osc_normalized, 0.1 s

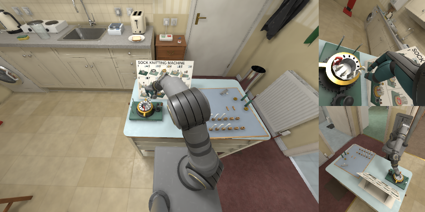R 491 236 146, 1 3 -100, 62 79 3, 2, tips 13 28 104, 13 49 106, 5 38 53. Base. Camera 12 161 697, 58 1 -81, 2 -100 0

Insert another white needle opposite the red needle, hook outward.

[0.011, -0.174, -0.007, -0.008, -0.001, -0.075, 0.96, 0.000, 0.000, 0.000, 0.000, 0.008, 0.000, 0.000, -0.003, 0.009, 0.000, 0.000, 0.000]
